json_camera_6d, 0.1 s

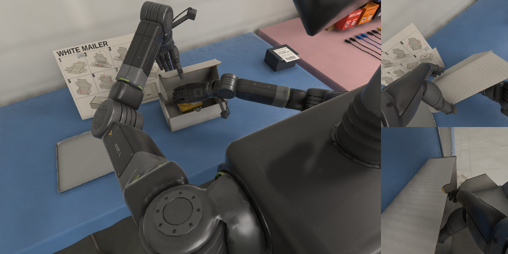R -3 -127 926, -20 -8 98, -96 19 -18, 96, tips 15 -14 122, 22 112 121, 4 112 123, -13 112 119, -28 109 99. L -47 -199 759, 31 77 56, 30 47 -83, 96, tips 15 9 123, 21 -105 124, 4 -105 126, -13 -106 121, -28 -103 103. Base. Camera 1454, -6 -63 -77
{"right": {"position": [-0.003, -0.127, 0.926], "rotation": [0.169, 0.979, 0.113, -0.965, 0.187, -0.185], "gripper": 0.096, "thumb": [0.015, -0.014, 0.122], "index": [0.022, 0.112, 0.121], "middle": [0.004, 0.112, 0.123], "ring": [-0.013, 0.112, 0.119], "little": [-0.028, 0.109, 0.099]}, "left": {"position": [-0.047, -0.199, 0.759], "rotation": [0.901, -0.425, 0.088, 0.304, 0.474, -0.826], "gripper": 0.096, "thumb": [0.015, 0.009, 0.123], "index": [0.021, -0.105, 0.124], "middle": [0.004, -0.105, 0.126], "ring": [-0.013, -0.106, 0.121], "little": [-0.028, -0.103, 0.103]}, "base": [0.000, 0.000, 0.000]}

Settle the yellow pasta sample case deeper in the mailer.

{"right": {"position": [-0.002, -0.127, 0.917], "rotation": [0.168, 0.979, 0.113, -0.965, 0.187, -0.185], "gripper": 0.096, "thumb": [0.015, -0.016, 0.121], "index": [0.021, 0.109, 0.122], "middle": [0.004, 0.110, 0.123], "ring": [-0.013, 0.111, 0.119], "little": [-0.028, 0.109, 0.099]}, "left": {"position": [-0.047, -0.199, 0.760], "rotation": [0.901, -0.424, 0.089, 0.304, 0.474, -0.826], "gripper": 0.096, "thumb": [0.016, 0.007, 0.123], "index": [0.021, -0.105, 0.125], "middle": [0.004, -0.105, 0.126], "ring": [-0.012, -0.106, 0.121], "little": [-0.028, -0.103, 0.103]}, "base": [0.000, 0.000, 0.000]}
